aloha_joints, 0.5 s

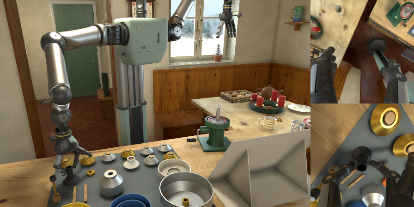R joints 83 77 -126 73 -49 10 -23, 386 -640 69, 0 0 -100, -41 91 0, 36, tips 0 -28 145, 23 103 129, 0 26 146, -23 103 129. L joints 9 141 6 115 -78 52 -151, 364 428 567, 0 0 -100, 0 -100 0, 126, tips 0 76 145, 23 -74 147, 0 -74 147, -23 -74 147. Torso joints 922. Base. Camera 1231 -857 607, -74 60 -31, 63 77 -2
[0.151, 2.456, 0.103, 2.004, -1.364, 0.902, -2.631, 1.00, 0.000, 0.076, 0.145, 0.023, -0.074, 0.147, 0.000, -0.074, 0.147, -0.023, -0.074, 0.147, 1.457, 1.340, -2.195, 1.283, -0.848, 0.167, -0.405, 0.29, 0.000, -0.028, 0.145, 0.023, 0.103, 0.129, 0.000, 0.026, 0.146, -0.023, 0.103, 0.129, 0.922, 0.000, 0.000, 0.000]

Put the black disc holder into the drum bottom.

[0.150, 2.456, 0.103, 2.004, -1.363, 0.902, -2.631, 1.00, 0.000, 0.076, 0.145, 0.023, -0.074, 0.147, 0.000, -0.074, 0.147, -0.023, -0.074, 0.147, 1.457, 1.340, -2.195, 1.283, -0.848, 0.166, -0.405, 0.21, 0.000, -0.023, 0.145, 0.023, 0.103, 0.129, 0.000, 0.022, 0.146, -0.023, 0.103, 0.129, 0.922, 0.000, 0.000, 0.000]
